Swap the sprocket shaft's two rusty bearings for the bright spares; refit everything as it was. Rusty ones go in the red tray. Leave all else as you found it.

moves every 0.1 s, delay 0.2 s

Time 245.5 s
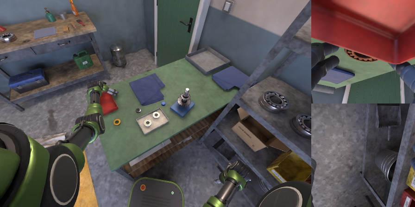C554 R608729278532591528569458558126t500425646i512574647m488574647e538653217 L412695425543582537424511564064t500542645i512460646m488460646e427631311

L500489499
hold
hold
hold
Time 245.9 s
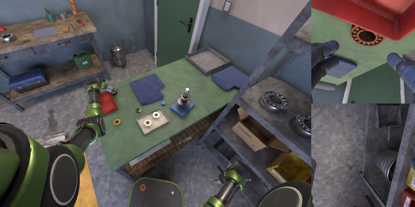C554 R608729278532591528569458558126t500425646i512574647m488574647e538653218 L412690425543582537424511564064t500542645i512460646m488460646e427631311

hold
L501505499
L500513499
L500519499
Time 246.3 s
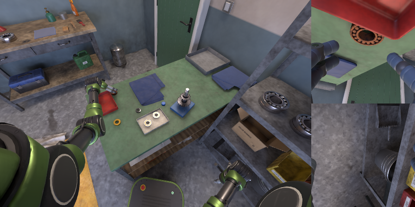C554 R608729278532591528569458558126t500425646i512574647m488574647e538653218 L412691425543582537424511564064t500542645i512460646m488460646e427631311

L500520499
L500517499
L501513498
L501507498
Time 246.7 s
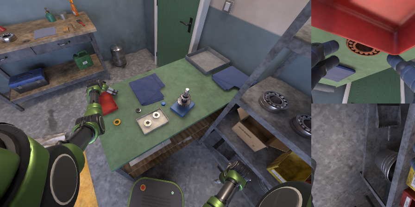C554 R608729278532591528569458558126t500425646i512574647m488574647e538653217 L412697425543582537424511564064t500542645i512460646m488460646e427630312

hold
hold
hold
L500490499
L500481499
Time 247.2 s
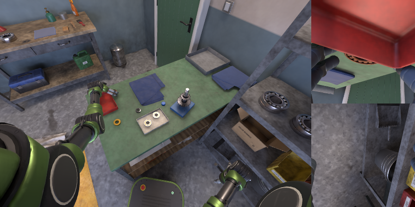C554 R608729278532591528569458558126t500425646i512574647m488574647e538653218 L412699425543582537424511564064t500542645i512460646m488460646e427629312

L500474499
L501474499
L501481499
hold
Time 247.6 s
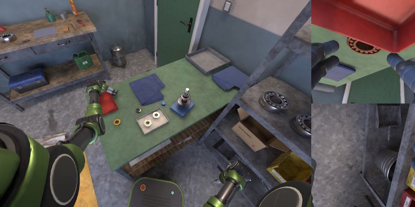C554 R608729278532591528569458558126t500425646i512574647m488574647e538653218 L412692425543582537424511564064t500542645i512460646m488460646e427631311

hold
hold
hold
L500505499501499500500
L501512499
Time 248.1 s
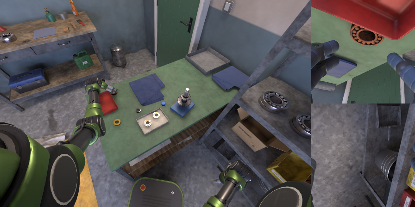C554 R608729278532591528569458558126t500425646i512574647m488574647e538653218 L412690425543582537424511564064t500542645i512460646m488460646e427631310

L501519499
L501520499
L500517499
L500513498
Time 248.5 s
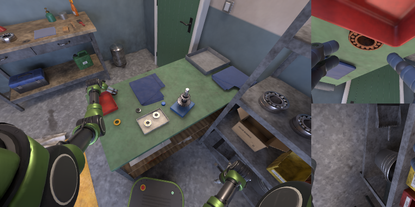C554 R608729278532591528569458558126t500425646i512574647m488574647e538653218 L412695425543582538424510564064t500542645i512460646m488460646e427631311

L500508498
hold
hold
L501499499
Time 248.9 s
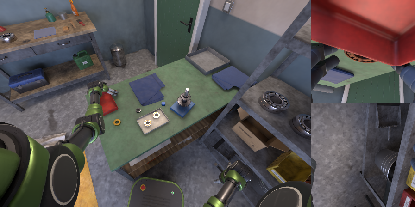C554 R608729278532591528569458558126t500425646i512574647m488574647e538653218 L412699425543582538424510564064t500542645i512460646m488460646e427630312

hold
hold
L501490499
L501481499
L500474499
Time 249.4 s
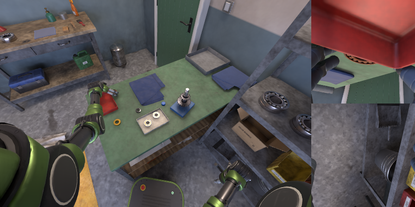C554 R608729278532591528569458558126t500425646i512574647m488574647e538653218 L412699425543582538424510564064t500542645i512460646m488460646e427630312

L500474499
L500480499
hold
hold
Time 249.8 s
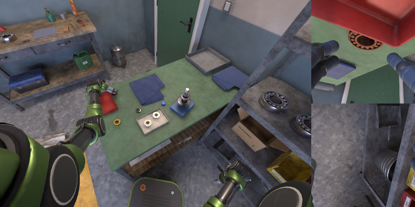C554 R608729278532591528569458558126t500425646i512574647m488574647e538653218 L412691425543582538423510564064t500542645i512460646m488460646e428632310

hold
hold
L501506499
L501513499
L501518499
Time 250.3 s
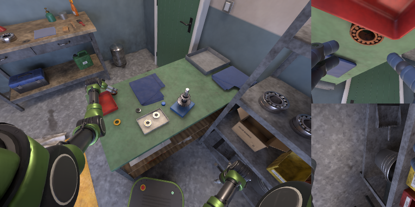C554 R608729278532591528569458558126t500425646i512574647m488574647e538653218 L412691425543582538424510564064t500542645i512460646m488460646e428632310

L501519499
L501517499
L501513499
hold
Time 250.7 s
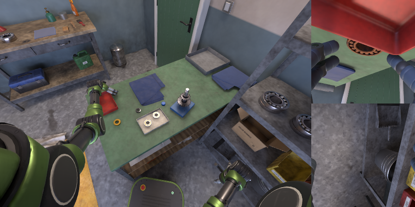C554 R608729278532591528569458558126t500425646i512574647m488574647e538653218 L412697425543582538424510564064t500542645i512460646m488460646e427630311

L500503498
hold
hold
hold
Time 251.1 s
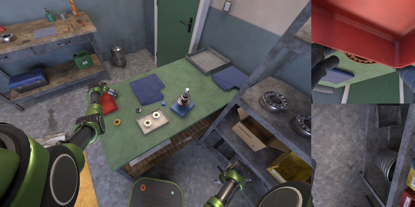C554 R608729278532591528569458558126t500425646i512574647m488574647e538653218 L412699425543582538424510564064t500542645i512460646m488460646e427630312

L501490499
L501481499
L501474499
L501474499
L500480499
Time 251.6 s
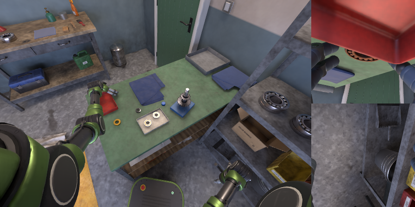C554 R608729278532591528569458558126t500425646i512574647m488574647e538653217 L412696425543582538424510564064t500542645i512460646m488460646e428631311

hold
hold
hold
hold
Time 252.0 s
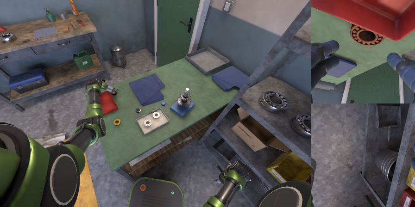C554 R608729278532591528569458558126t500425646i512574647m488574647e538653218 L412690425543582538424510564064t500542645i512460646m488460646e428632310

L500506499
L500513499500501499500
L500518499
L500519499
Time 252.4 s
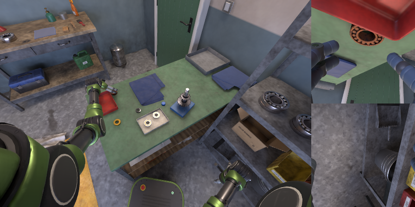C554 R608729278532591528569458558126t500425646i512574647m488574647e538653218 L412693425543582538424511564064t500542645i512460646m488460646e427631310

L500517499500500500500
L501513499
L501508498
hold
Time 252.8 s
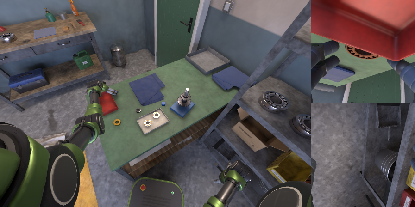C554 R608729278532591528569458558126t500425646i512574647m488574647e538653217 L412698425544582538424511564064t500542645i512460646m488460646e427630312

hold
hold
hold
hold
L500500499
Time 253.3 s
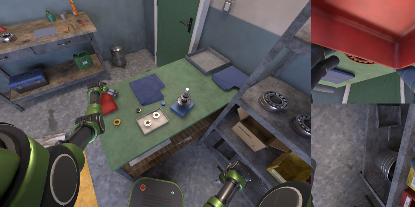C554 R608729278532591528569458558126t500425646i512574647m488574647e538653218 L412699425544582538424511564064t500541645i512460646m488460646e427630312

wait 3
L500491499
L500482499
L500474499
L501473499
L501480498
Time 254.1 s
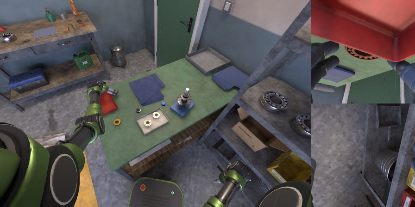C554 R608728278532591528569458558126t500425646i512574647m488574647e538653217 L412695425544582538424511564064t500542645i512460646m488460646e427631311

hold
hold
hold
hold
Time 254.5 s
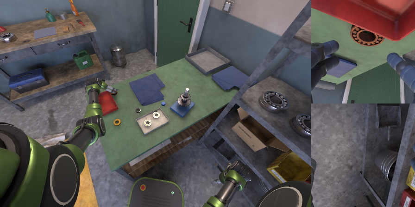C554 R608729278532591528569458558126t500425646i512574647m488574647e538653218 L412690424544582538424511564064t500542645i512460646m488460646e427632310

hold
hold
L500498500
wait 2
L501498499
hold
